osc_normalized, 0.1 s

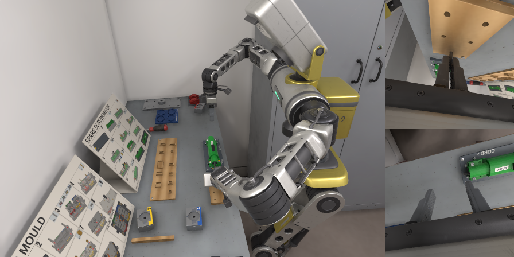R 352 -287 131, 0 0 -100, -9 100 0, 55. L 330 79 37, 7 -70 -71, 100 9 1, 5. Base. Camera 332 850 758, 9 -85 -52, -100 -6 -7

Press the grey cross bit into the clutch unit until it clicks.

[0.000, 0.000, 0.000, 0.000, 0.000, 0.000, -0.01, 0.000, 0.000, 0.000, 0.000, 0.000, 0.000, 1.00, 0.000, 0.000, 0.000]
